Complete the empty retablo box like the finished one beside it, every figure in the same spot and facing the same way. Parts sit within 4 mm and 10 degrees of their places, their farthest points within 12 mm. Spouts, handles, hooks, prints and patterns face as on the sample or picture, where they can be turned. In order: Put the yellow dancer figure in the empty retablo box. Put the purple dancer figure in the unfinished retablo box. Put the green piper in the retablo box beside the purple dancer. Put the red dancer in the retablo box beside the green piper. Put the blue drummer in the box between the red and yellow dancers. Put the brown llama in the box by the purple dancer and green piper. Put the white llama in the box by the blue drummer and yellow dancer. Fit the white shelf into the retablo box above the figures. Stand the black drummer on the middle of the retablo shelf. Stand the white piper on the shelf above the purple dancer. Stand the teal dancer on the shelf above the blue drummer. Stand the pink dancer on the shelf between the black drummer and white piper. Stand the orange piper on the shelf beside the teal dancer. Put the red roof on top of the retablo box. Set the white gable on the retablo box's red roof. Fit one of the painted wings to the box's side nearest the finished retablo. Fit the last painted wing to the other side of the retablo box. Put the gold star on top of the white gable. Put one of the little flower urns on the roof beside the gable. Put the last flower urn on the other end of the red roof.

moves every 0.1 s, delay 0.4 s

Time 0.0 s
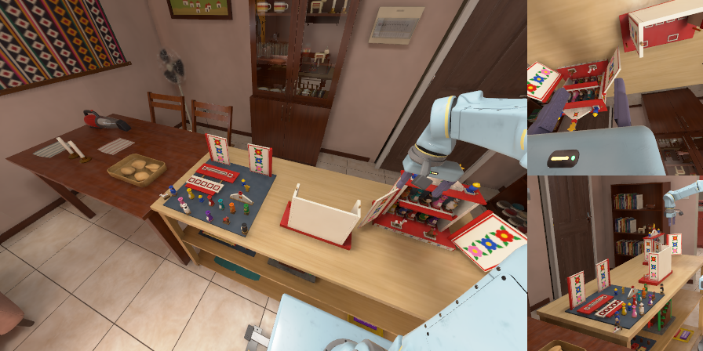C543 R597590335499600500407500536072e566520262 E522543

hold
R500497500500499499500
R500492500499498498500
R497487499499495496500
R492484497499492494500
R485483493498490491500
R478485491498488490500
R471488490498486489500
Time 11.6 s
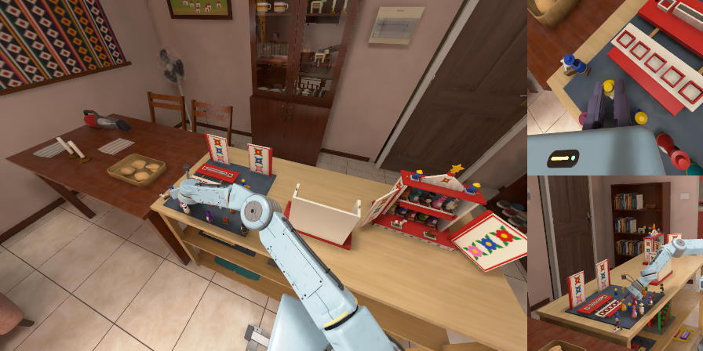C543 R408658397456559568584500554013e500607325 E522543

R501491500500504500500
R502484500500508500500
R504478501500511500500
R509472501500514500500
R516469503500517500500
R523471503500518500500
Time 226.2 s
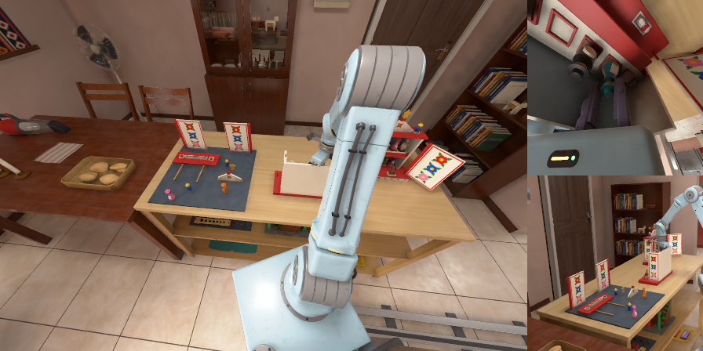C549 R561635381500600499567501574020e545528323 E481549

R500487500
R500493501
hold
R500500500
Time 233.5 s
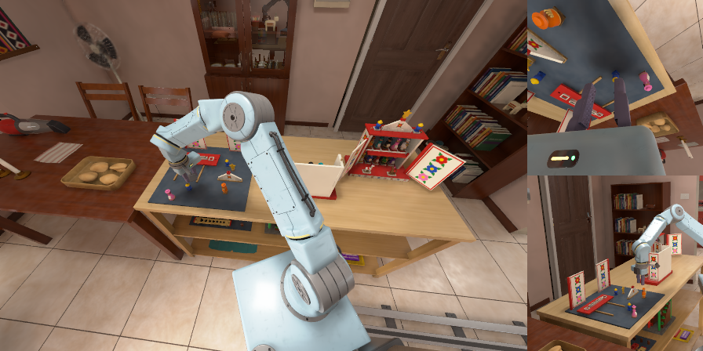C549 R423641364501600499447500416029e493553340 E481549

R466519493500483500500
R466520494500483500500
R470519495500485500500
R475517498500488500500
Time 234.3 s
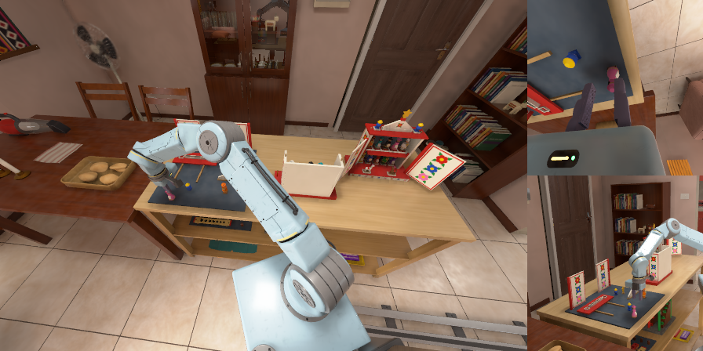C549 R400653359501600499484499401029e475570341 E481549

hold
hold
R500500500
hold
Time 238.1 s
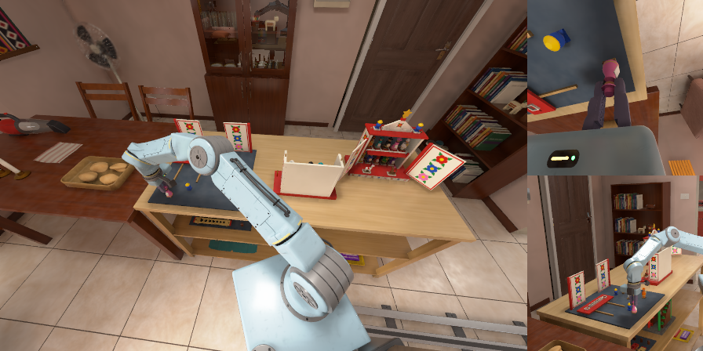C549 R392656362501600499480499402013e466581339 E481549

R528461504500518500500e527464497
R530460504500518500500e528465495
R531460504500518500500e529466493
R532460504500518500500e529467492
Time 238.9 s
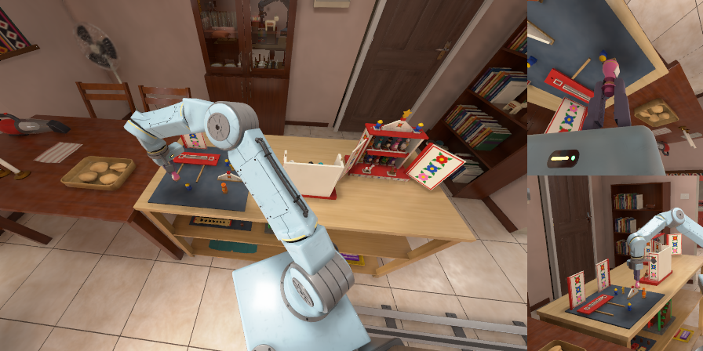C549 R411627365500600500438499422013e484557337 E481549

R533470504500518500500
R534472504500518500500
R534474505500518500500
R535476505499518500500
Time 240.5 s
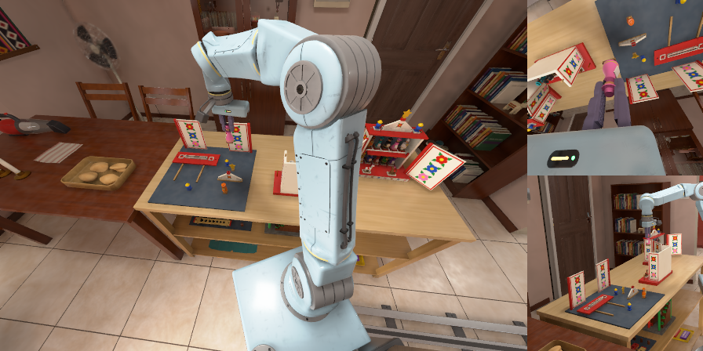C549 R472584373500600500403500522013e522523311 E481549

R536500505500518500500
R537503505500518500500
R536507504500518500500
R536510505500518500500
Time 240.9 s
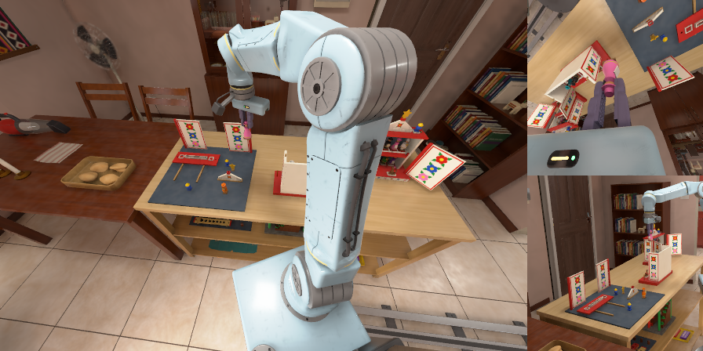C549 R488582375500600500413500548013e527521305 E481549

R538512505500518500500
R538516504500518500500
R538521505500518500500
R538524505500518500500
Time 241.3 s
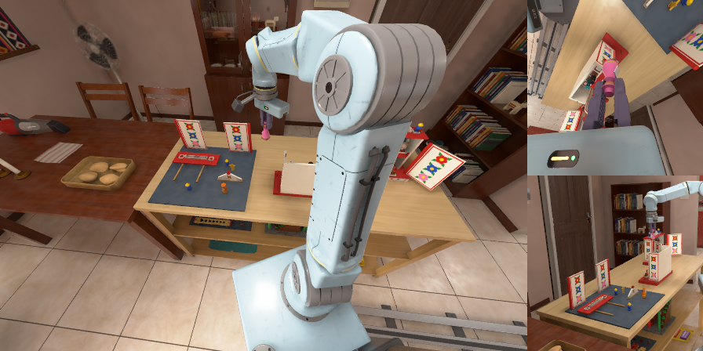C549 R504584378500600500429500571013e531520302 E481549

R537527505499518500500e511502509
R534529504500518500500
R531534504500519500500
R525536503500518500500
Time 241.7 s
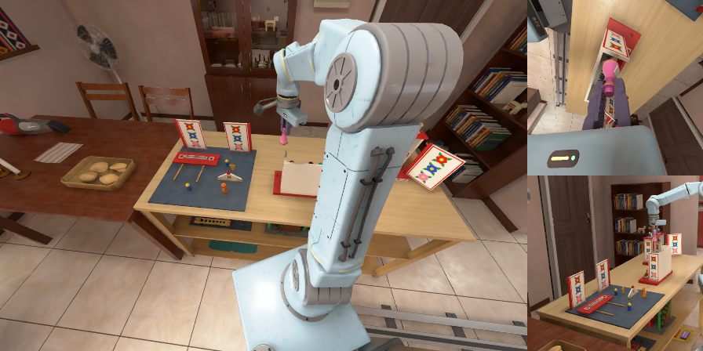C549 R520592380500600500452500588013e534519302 E481549

R520540503500518500500
R515542502500517500500
R509540501500515500500
R505534500500513500500
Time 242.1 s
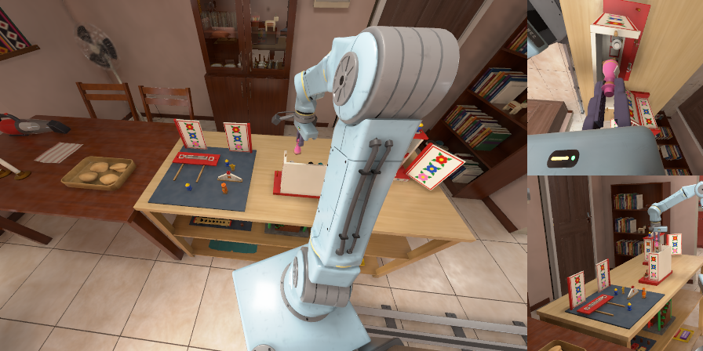C549 R535606382499600499478500598013e538521307 E481549

R502524500500508500500
R501515500500505500500
R500507500
hold
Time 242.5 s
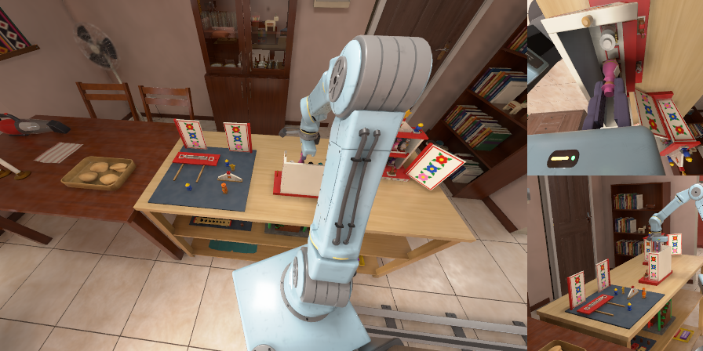C549 R540624383499600499503501600013e540524316 E481549

hold
hold
hold
hold
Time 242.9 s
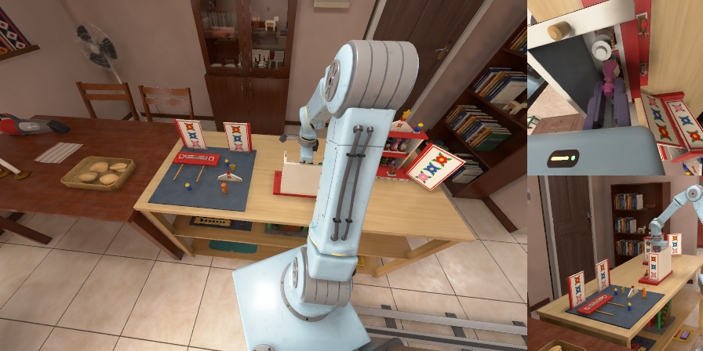C549 R541630383499600499510501600013e540526320 E481549

R500500500
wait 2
R500501500500501500500
R500501500500502500500
R500502501500502500500
R500502501500502500500
R500502501500502500500
R500502500500502500500
R500505500500502500500
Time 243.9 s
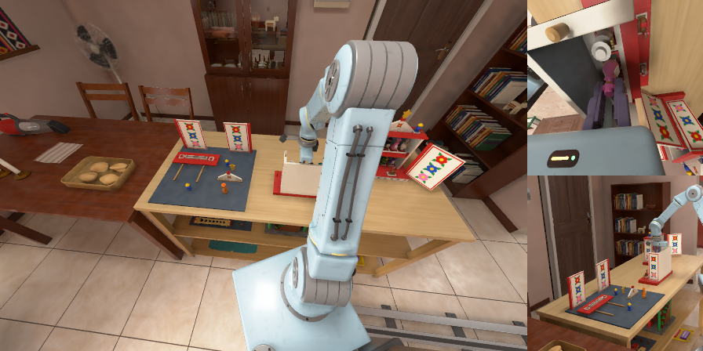C549 R541630383499600499511501599013e539527320 E481549

R500509500
R500510500
R500508500
R500504500
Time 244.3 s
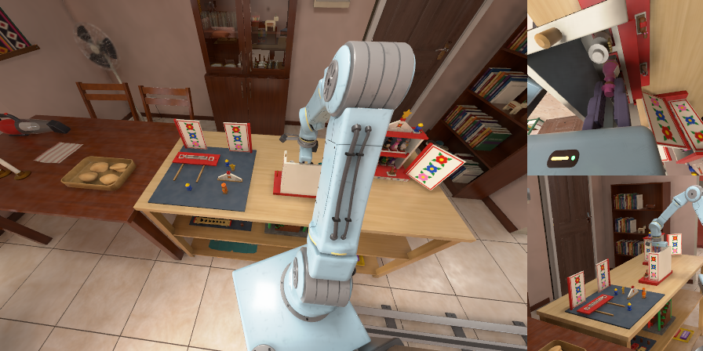C549 R541631383499600500514501599013e539527321 E481549

R500501500
R500501500
hold
R500501500500501500510
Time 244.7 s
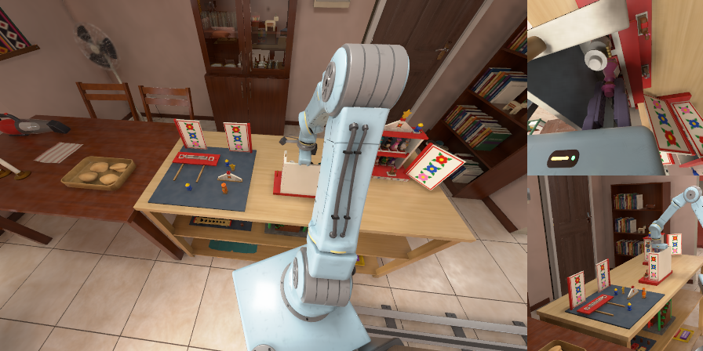C549 R541635383499600499515501599013e539528323 E481549

R500501500500501500507
hold
hold
R500500500
R500497501
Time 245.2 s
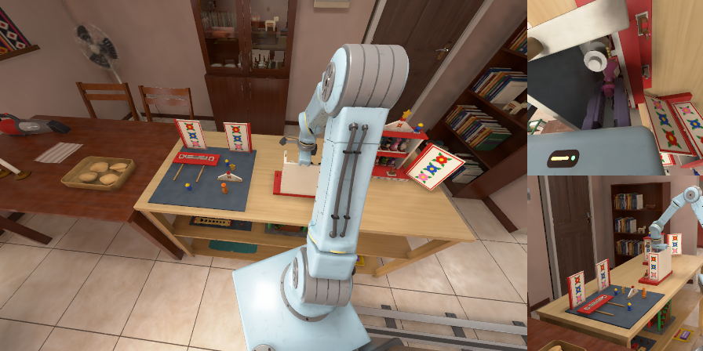C549 R541635383499600500516501599017e539528323 E481549

R500493501
R500487501
R500483501
R500485500
R501490500
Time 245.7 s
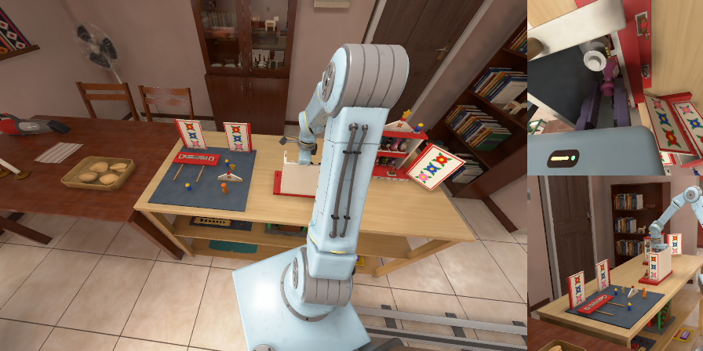C549 R541634383499600500516501599020e539528323 E481549

R500495500
hold
hold
hold
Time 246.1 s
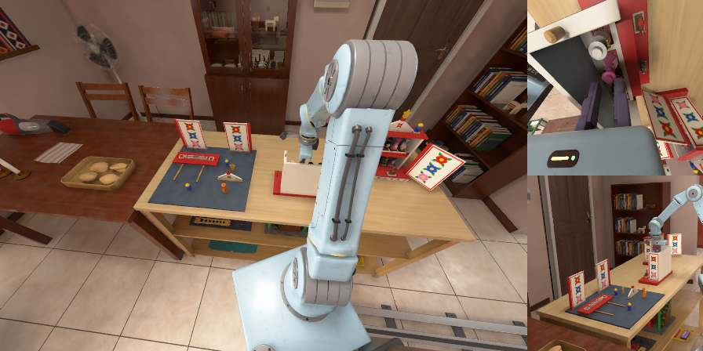C549 R541628383499600500516501599020e539526320 E481549

R501499505
R500498512500499500500
R496497521500497500500
R491496529500494500500
R484497536500490500500e500515525
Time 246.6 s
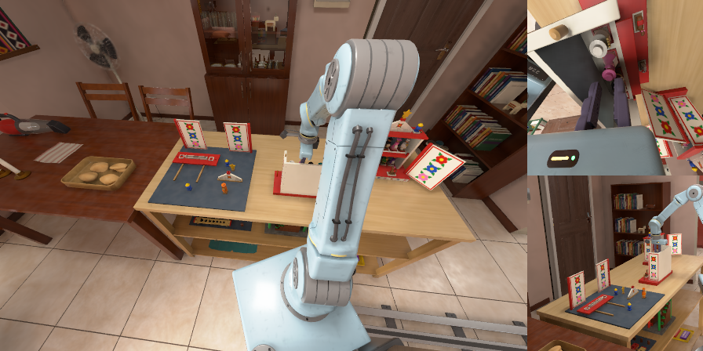C549 R541627383499600500516501599020e539526319 E481549

R478499538500487500500e498517527
R478500532500487500500e495515523
R481500523500489500500e495512517
R486500516500492500500e496509512
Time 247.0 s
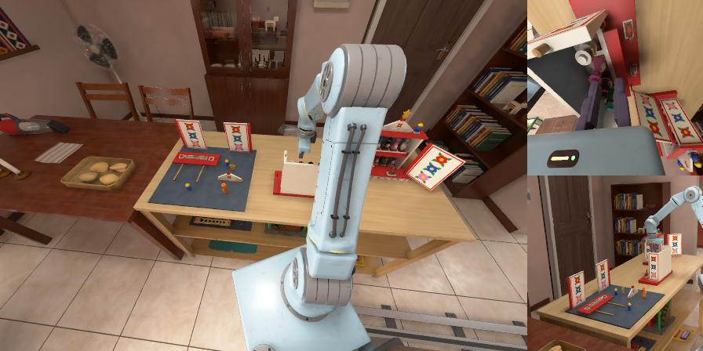C549 R539625392499600499511501599020e538529325 E481549

R489501512500494500500e497507509
R486501513500493500500
R481501518500490500500
R475503520500486500500
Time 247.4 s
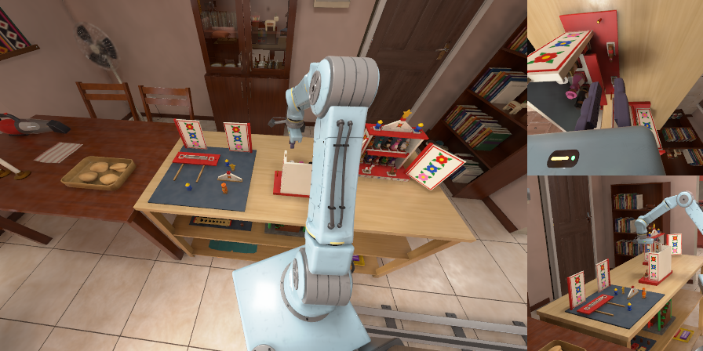C549 R530625406499600499492501600020e537535335 E481549

R472504520500484500509
R470505517500482500500
R470506512500483501500
R474506506500485501500
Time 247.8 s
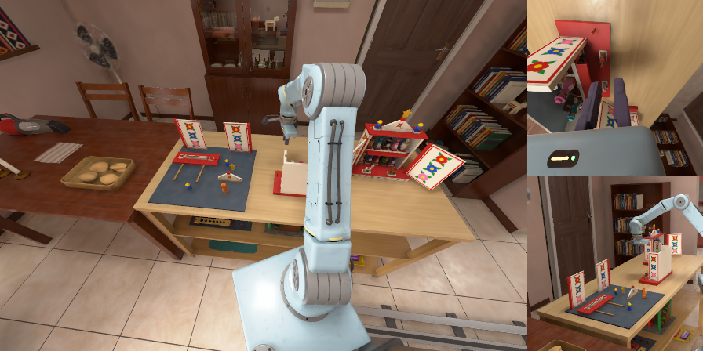C549 R523625412499600498480502598020e535540340 E481549

R480505502500488500500
R486505500500491500500
R488504499500493500500
R487504497500492500500
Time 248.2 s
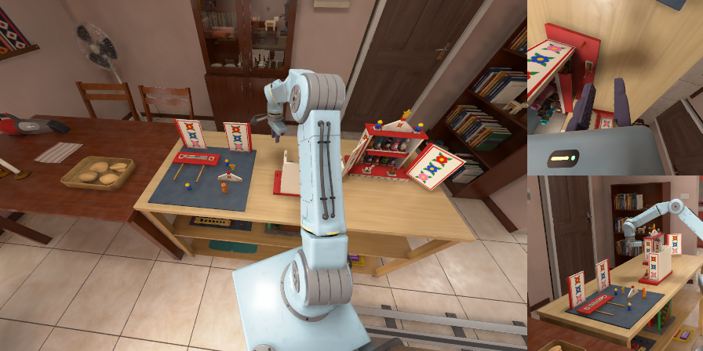C549 R510628419499600498456502590029e530546347 E481549

R485505496500490500500
R480508493500487500500
R475510490500485501500
R473511488500483501500
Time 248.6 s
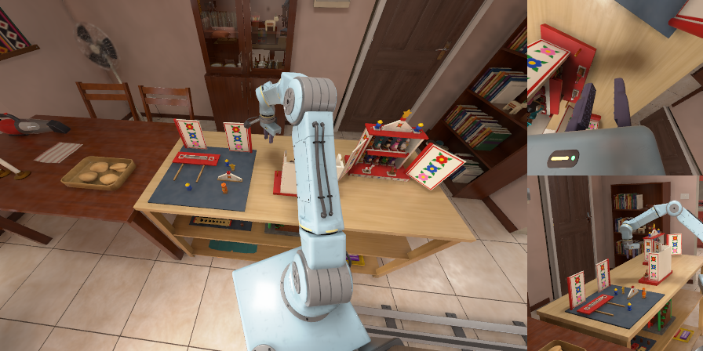C549 R503630420499600497443502582029e527548349 E481549

R474511486500483500500e494501501
R477510486500485500500
R480508487500487500500
R485506490500491500500
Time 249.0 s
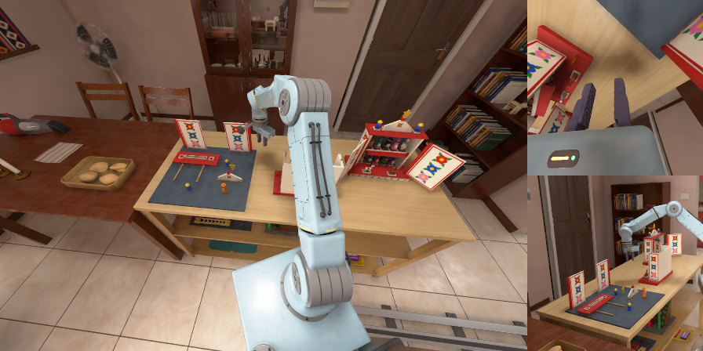C549 R494633416499600497428501569029e524549349 E481549

R490505492500493500500
R491505491499493500500
R487506489499491501500
R481509485500488501500
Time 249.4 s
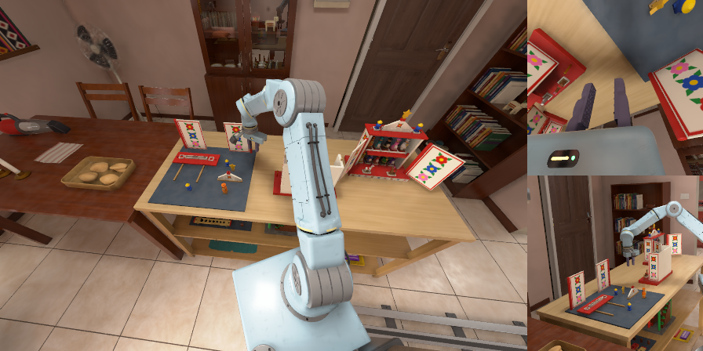C549 R484638410500600497414501551029e521549349 E481549

R477512480500485500500
R474513477500483500500
R474513477500483500500
R476512478499485500500
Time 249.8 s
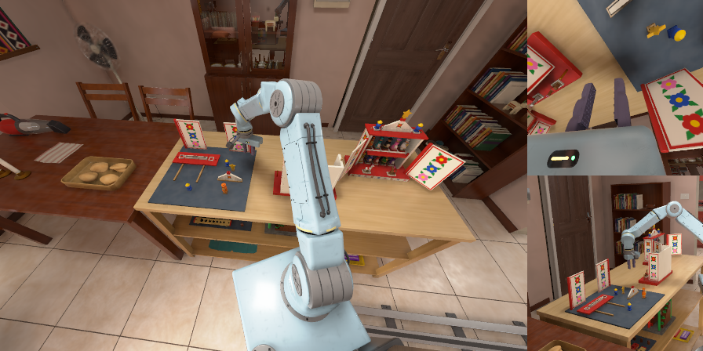C549 R479640406500600496408501540029e519549349 E481549

R480510481499487500500
R486508486500490501500
R489506489500493501500
R489506489500494500500
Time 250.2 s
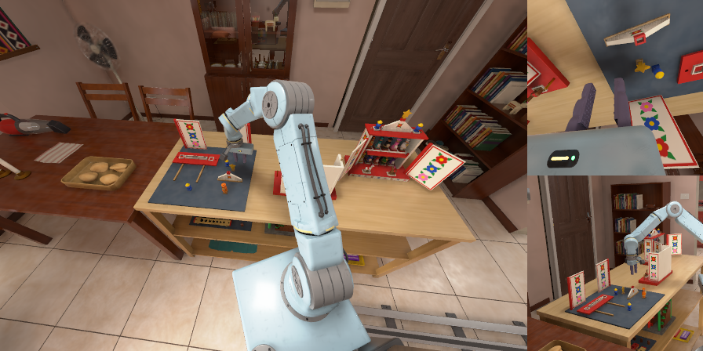C549 R468645397500600496401501516029e514550347 E481549

R487507487500492500500
R483510478500489500500
R480513470500488500500e490502497
R481512468500490500500e490501496
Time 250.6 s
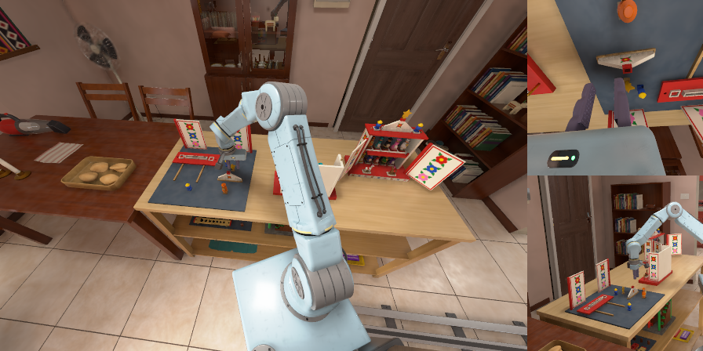C549 R461649390500600496400500501029e511550347 E481549

R487510470499493500500
R493506478499496500500
R497504486
R499502493
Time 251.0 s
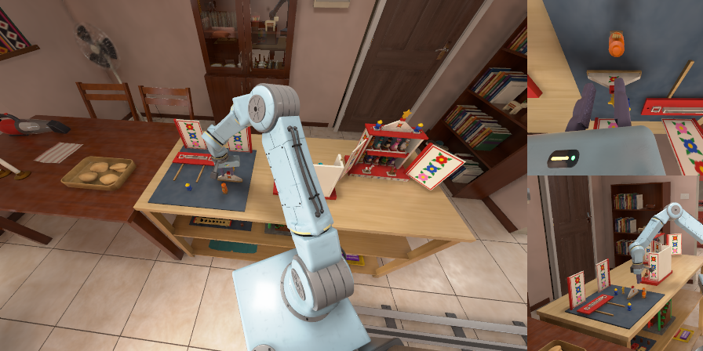C549 R454653380501600496401500485029e507551346 E481549

hold
hold
hold
hold
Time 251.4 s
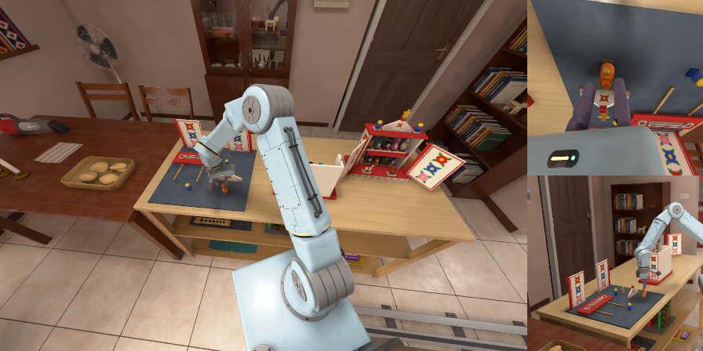C549 R451657370501600495402500478029e503550344 E481549

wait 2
R500500501502500501500
R501500503504500501500
R502501505508500502500
R502502507510501502500
R502503507510501502500
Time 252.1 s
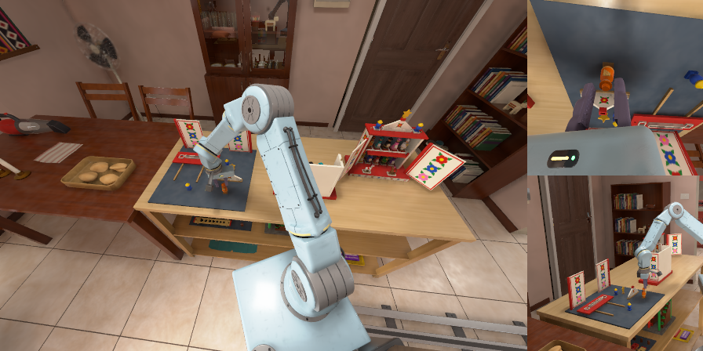C549 R451657369501600495402500478029e503550344 E481549

R502505507509501502500
R502508505507500501500
R501511502
R502512501501500500500
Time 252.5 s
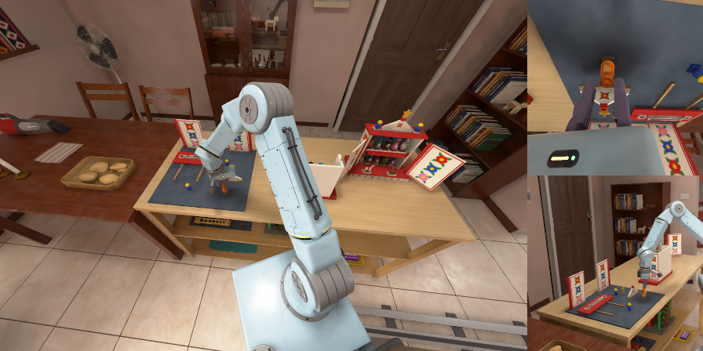C549 R451657372498600506402500479029e502548341 E481549

R502509502
R502504501
hold
hold
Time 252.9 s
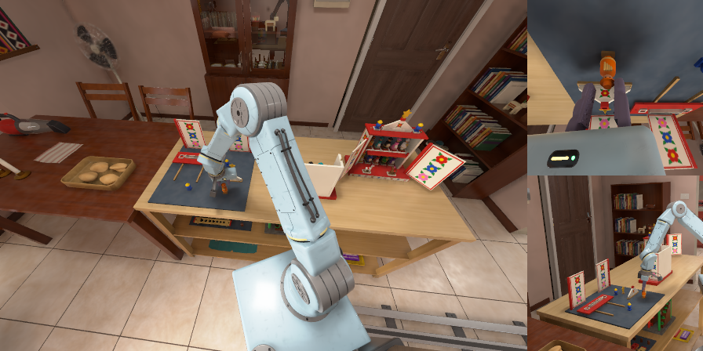C549 R452661374497599515402500479029e498547338 E481549

R500500500500500500471
hold
hold
hold
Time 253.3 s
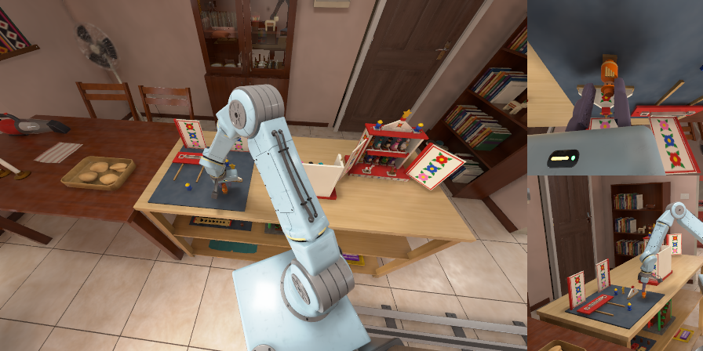C549 R453663374496599516402500479029e497548339 E481549

hold
hold
hold
R500497500
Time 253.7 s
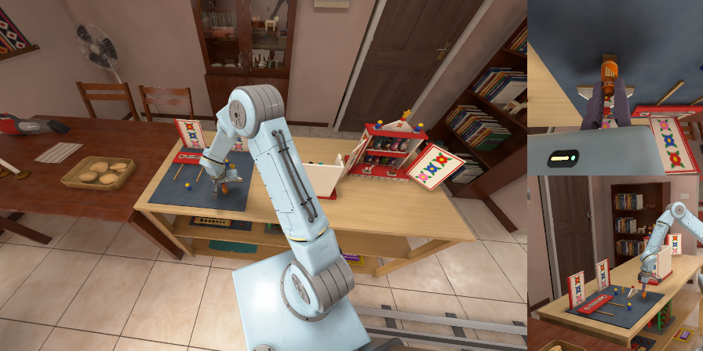C549 R453663374496599516402500479014e497548339 E481549

R500494500
R500490500
R500487500
R500488500
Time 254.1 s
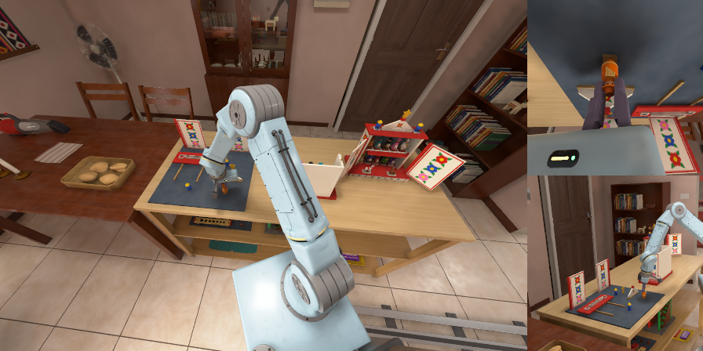C549 R453663374496599516402500479013e497548339 E481549

R499492500
hold
R500499500
hold
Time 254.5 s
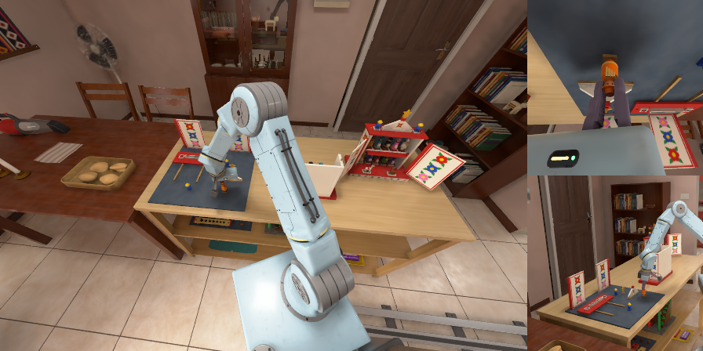C549 R453659374496599516402500479013e499546337 E481549

hold
R501497500500502500500
R502492500500504500500
R505485501499507500500
R510478502498511500500
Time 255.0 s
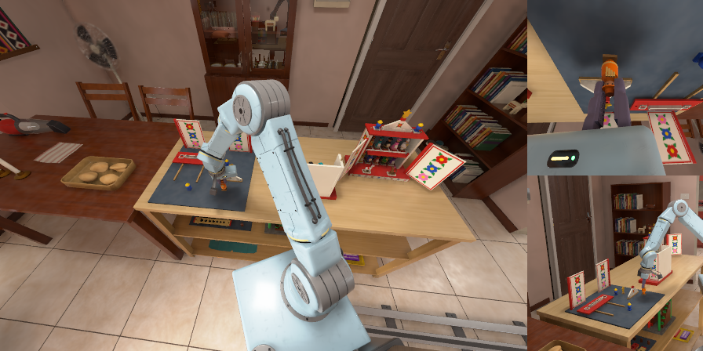C549 R453657374496599516402500479013e500545337 E481549

R516470503497515500500
R521464504497517500500
R524462505497517501500
R525461505497517501500
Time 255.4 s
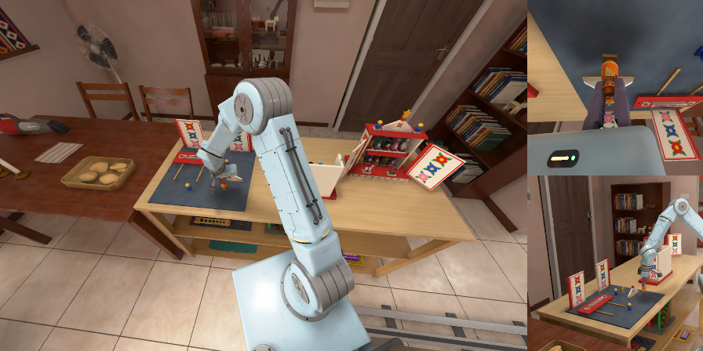C549 R454653374497599515401500485013e502543335 E481549

R527461505497518501500
R527462506497518500500e521486485
R527464506497518500500
R527467506498518501500
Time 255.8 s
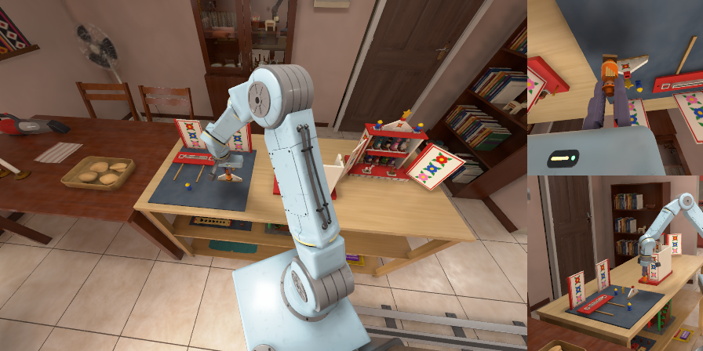C549 R462639376500599512400499510013e510536329 E481549

R527470505498517501500
R527473506498518501500
R527476506498518501500
R526479506499518501500
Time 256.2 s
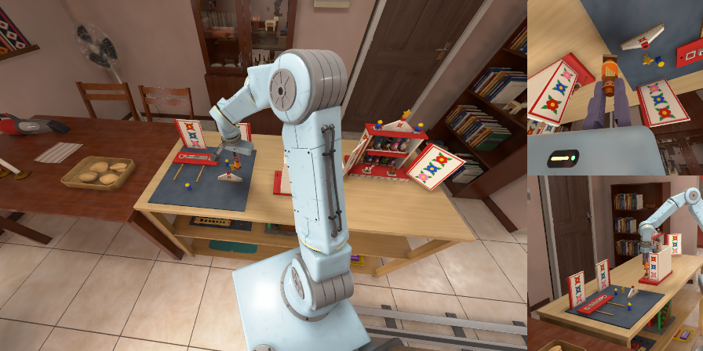C549 R474622379502600507407499537013e519529322 E481549

R526482506499518500500
R527485506499518500500
R527487506499518501500
R526487505499518501500
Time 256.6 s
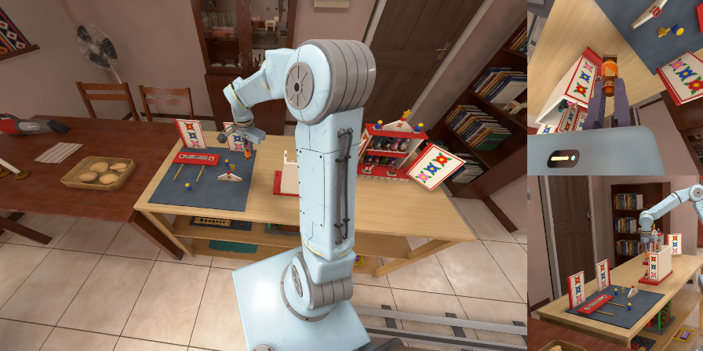C549 R486609381502600503421499561013e524525316 E481549

R526490506499518501500
R526491506500518501500
R527492506500518501500
R527493505500518500500
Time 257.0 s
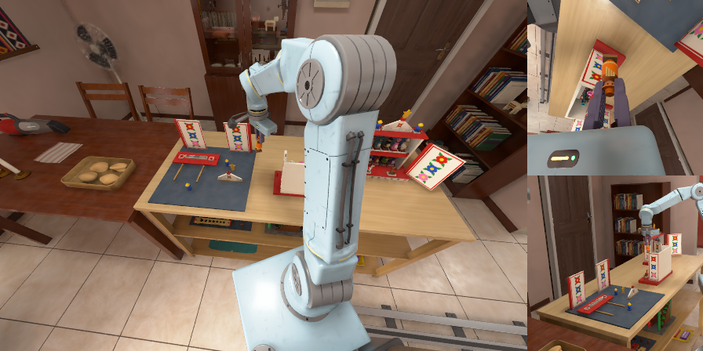C549 R498602384502600502441500580013e528524313 E481549

R526495506500518500500
R527496506500518500500
R527498506499518500500
R527499506500518500500
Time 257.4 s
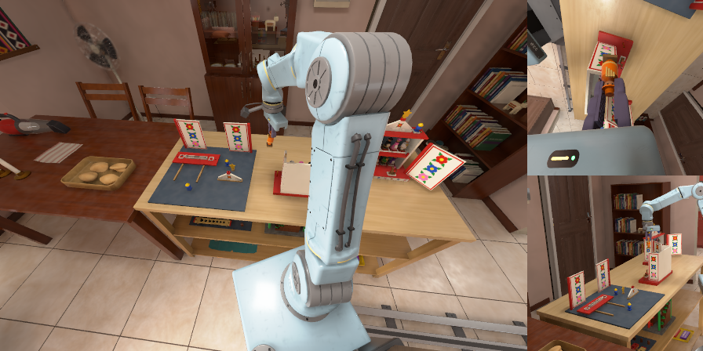C549 R509598387500600501465500594013e531523312 E481549

R527501506500518500500
R527501506500518500500
R526503507500517499500
R526504506500518499500
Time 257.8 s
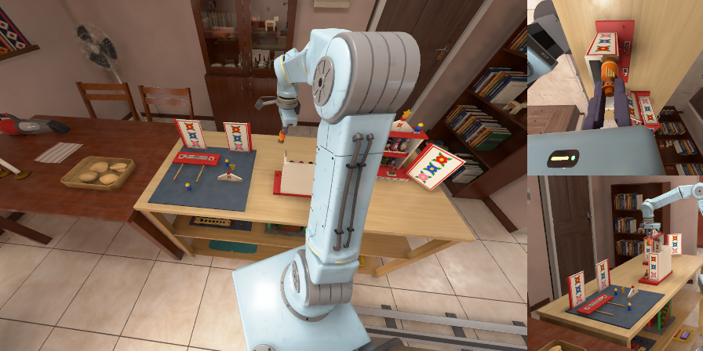C549 R521596390500600500492500600013e533523312 E481549

R526505505499518499500
R526506505499518499500
R526508506499518499500
R526509506499517498500e508505511
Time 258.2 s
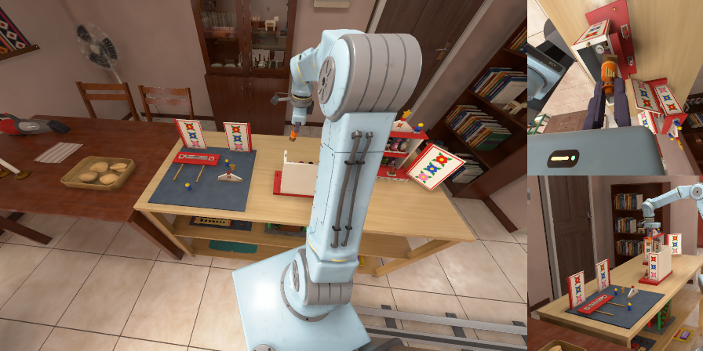C549 R533597393501600500519500598013e535524314 E481549

R526510506499517498500
R526511505498518498500
R525512504498518498500
R525514503498518498500
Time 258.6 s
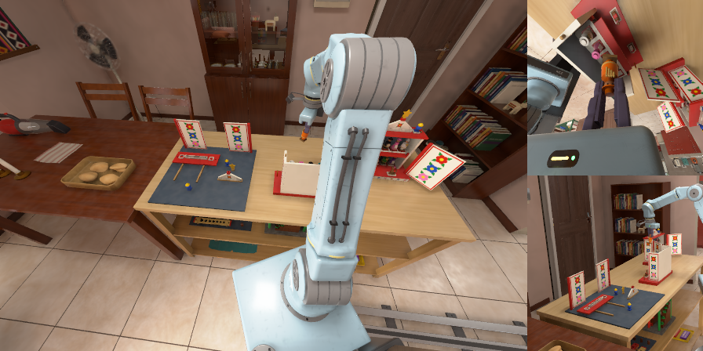C549 R544600395502600498546501589013e537526318 E481549

R524515500498518498500
R521516498498517498500
R519517494498517498500
R517520489498518498500
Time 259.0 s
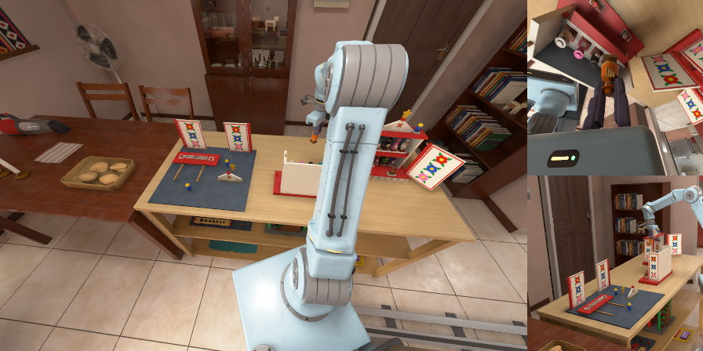C549 R556605398504600494568501573013e540529324 E481549

R512523483498517499500
R508525477498516499500
R505526475498514499500
R504525475498512499500
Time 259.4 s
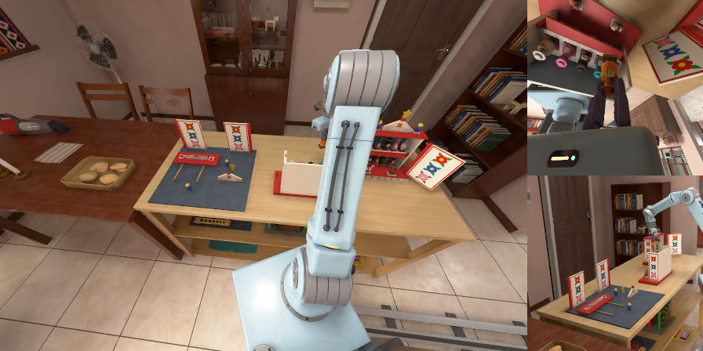C549 R565612397505599489586501552013e542532329 E481549

R504521478499508500500
R504518482500504500500
R503513487
R501509491
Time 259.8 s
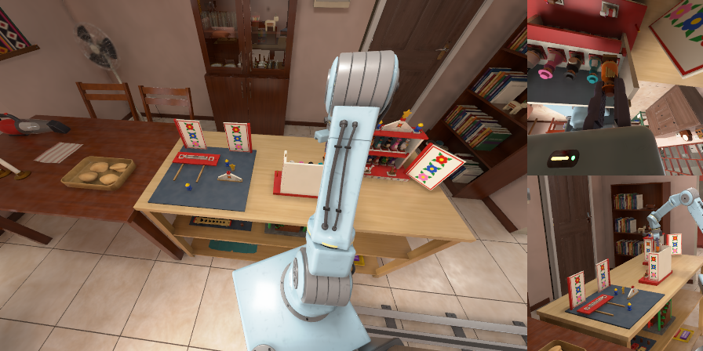C549 R570623388504599485596501529013e542532329 E481549

R501504495
hold
R500500500
hold
